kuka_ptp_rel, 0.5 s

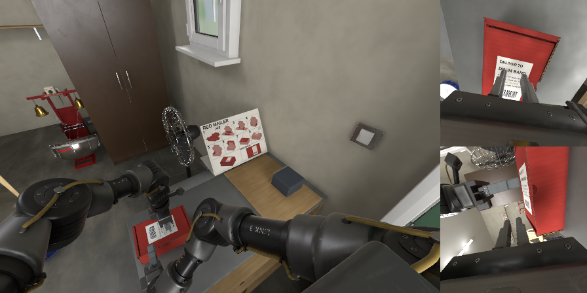R joints 55 -15 -132 77 -38 -114 77, 469 58 976, 100 1 -6, -6 0 -100, 12. L joints 80 -12 -121 51 -61 10 -110, 560 -11 953, 0 0 -100, -100 -3 0, 30. Torso joints 934. Base. Camera 127 -38 1643, 71 -35 -62, -44 -90 0

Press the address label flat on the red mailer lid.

R: PTP_REL {A1 7.13, A2 -0.94, A3 -7.96, A4 8.42, A5 25.90, A6 -1.17, A7 -18.59}
L: PTP_REL {A1 -0.63, A2 2.67, A3 -0.11, A4 2.63, A5 1.14, A6 -1.70, A7 -0.17}
SET_torso({t1 1.2})
